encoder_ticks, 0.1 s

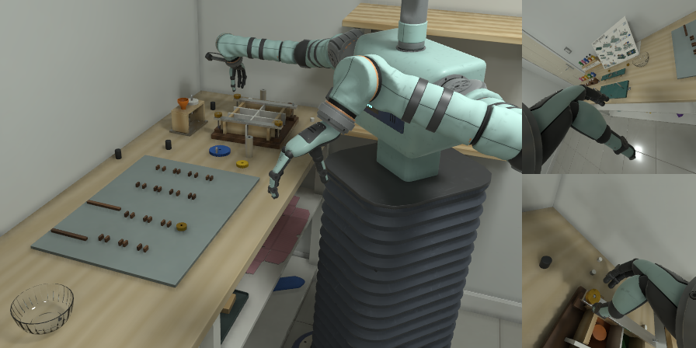R joints -17 70 33 63 76 -121 138, 131 -800 119, 3 4 -100, -78 -63 -5, 38, tips 13 14 104, 20 64 105, 5 64 105. L joints 72 88 -44 113 108 -93 73, 484 314 361, 0 0 -100, -100 0 0, 81, tips 13 10 103, 18 -89 104, 3 -90 105. Torso joints 294. Base. Camera 898 1032 828, -38 -79 -48, -91 42 2
1860,2840,2418,2765,2916,674,3621,38,13,14,104,20,64,105,5,64,105,2866,3051,1553,3336,3279,989,2883,81,13,10,103,18,-89,104,3,-90,105,294,0,0,2048

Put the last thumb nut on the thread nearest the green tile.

1890,2810,2457,2767,2871,642,3607,38,12,13,104,20,64,105,5,64,105,2867,3050,1553,3335,3280,988,2883,81,13,10,103,18,-89,104,3,-90,105,293,0,0,2048
